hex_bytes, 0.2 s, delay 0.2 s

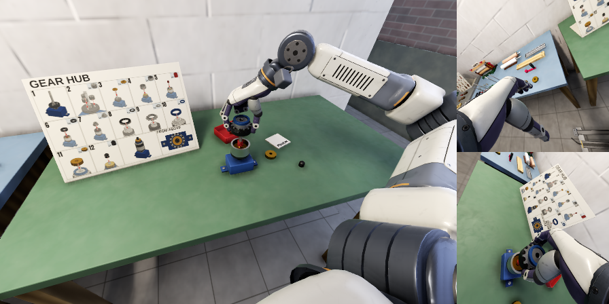R 35 286 438, 0 100 0, -97 0 25, 50, tips 15 14 124, 24 78 125, 6 79 125, -10 43 56, -22 42 51. L -596 202 -110, 0 100 0, 58 0 -81, 96, tips 15 12 123, 21 -106 124, 4 -106 125, -13 -107 122, -28 -104 102. Base. Head -36 41. Camera 1292, 0 65 76, 100 0 0

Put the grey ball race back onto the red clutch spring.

80A7FF8C8800800800A1F800800800800800800800800800800800800800800800800800800800800800000800800800800800800800800800800800800800800800800800800800800
